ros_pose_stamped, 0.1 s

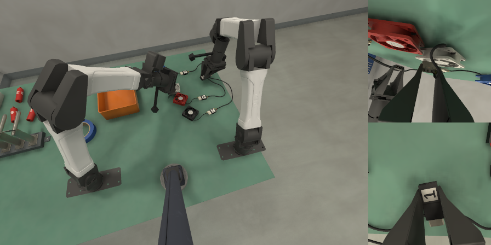R 458 -248 36, -6 17 -98, 97 24 -2, 24. L 400 -72 42, 43 -60 -68, 76 64 -8, 20. Camera -97 -15 627, 46 -11 -88, -23 -97 0
right_pose: {position: {x: 0.4579, y: -0.2476, z: 0.0358}, orientation: {x: -0.614, y: -0.784, z: -0.048, w: 0.079}}
right_gripper: {position: 0.0245}
left_pose: {position: {x: 0.4000, y: -0.0718, z: 0.0421}, orientation: {x: 0.369, y: 0.838, z: -0.203, w: 0.347}}
left_gripper: {position: 0.0198}

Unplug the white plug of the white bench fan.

right_pose: {position: {x: 0.4545, y: -0.2204, z: 0.0308}, orientation: {x: -0.606, y: -0.786, z: -0.060, w: 0.107}}
right_gripper: {position: 0.0198}
left_pose: {position: {x: 0.3980, y: -0.0536, z: 0.0417}, orientation: {x: 0.326, y: 0.867, z: -0.159, w: 0.342}}
left_gripper: {position: 0.0150}
